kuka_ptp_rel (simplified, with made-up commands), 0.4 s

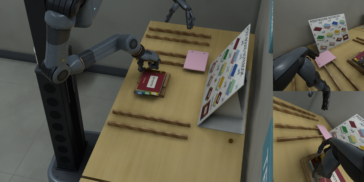R joints -16 12 -58 107 -24 -55 30, 329 57 47, 1 0 -100, 86 50 1, 18, tips 18 21 107, 26 68 108, 6 43 71, -13 42 62. L joints -17 67 -8 118 85 -43 6, 435 298 159, -17 -45 -88, -96 27 5, 96, tips 17 12 122, 29 -105 124, 6 -107 125, -18 -107 121. Torso joints 850. Base. Camera 551 -1444 1288, -14 73 -67, 98 17 -2

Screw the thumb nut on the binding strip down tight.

R: GRIP(15.4)
R: SET_thumb({thumb_x 0.7, thumb_y 1.1, thumb_z 1.1})
R: SET_middle({middle_x 0.0, middle_y 0.1, middle_z 1.5})
R: SET_ring({ring_x 0.1, ring_y -0.2, ring_z 2.1})
